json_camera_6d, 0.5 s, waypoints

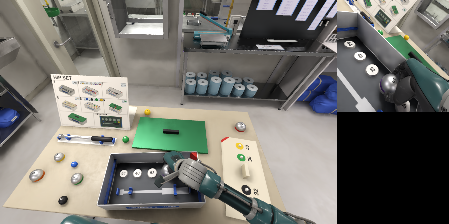R -2 257 634, -14 70 70, -36 -70 62, 32, tips 15 14 124, 15 78 125, 6 45 63, -10 43 56, -22 42 51. Base. Camera 694, 0 -67 -74
{"arm": {"position": [-0.002, 0.257, 0.634], "rotation": [-0.922, 0.168, -0.349, -0.362, -0.695, 0.621], "gripper": 0.032, "thumb": [0.015, 0.014, 0.124], "index": [0.015, 0.078, 0.125], "middle": [0.006, 0.045, 0.063], "ring": [-0.010, 0.043, 0.056], "little": [-0.022, 0.042, 0.051]}, "base": [0.000, 0.000, 0.000]}

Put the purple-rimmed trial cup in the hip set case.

{"arm": {"position": [-0.002, 0.273, 0.652], "rotation": [-0.921, 0.161, -0.354, -0.361, -0.693, 0.624], "gripper": 0.017, "thumb": [0.017, 0.037, 0.120], "index": [0.017, 0.057, 0.121], "middle": [0.006, 0.045, 0.063], "ring": [-0.010, 0.044, 0.055], "little": [-0.022, 0.042, 0.051]}, "base": [0.000, 0.000, 0.000]}
